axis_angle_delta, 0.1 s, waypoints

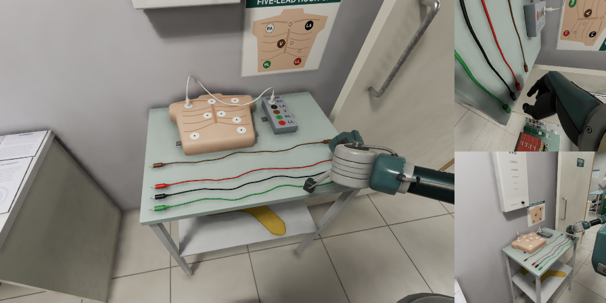R 432 -429 54, 1 -74 -67, 100 1 0, 8, tips 15 30 124, 15 63 126, 6 43 74, -10 40 66, -22 39 59. Base. Head -10 50. Camera 128 -18 529, 63 -11 -77, -17 -99 0

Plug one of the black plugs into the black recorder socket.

position: 0.0 0.0 -1.5; gripper: 0.8; thumb: 0.0 0.0 0.0; index: 0.0 0.0 0.0; middle: 0.0 0.0 0.0; ring: 0.0 0.0 -0.1; little: 0.0 0.0 0.0
base: 0.0 0.0 0.0
head: 0.3 -0.1
